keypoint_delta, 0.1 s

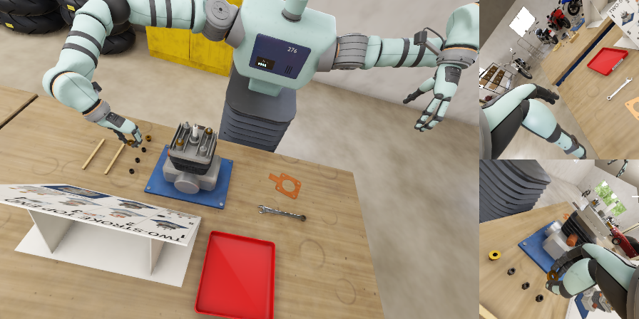R -223 551 423, 0 100 1, 99 0 -14, 15, tips 13 25 104, 20 53 106, 5 51 105. L 500 268 408, 0 100 0, 15 0 99, 81, tips 13 10 103, 18 -89 104, 3 -90 105. Base. Camera 665, 17 79 59, 98 -20 0

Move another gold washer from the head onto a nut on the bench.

R500547501514500497486500501t501506498i499497499m500496499 L500500500500500500500500500 B500500500
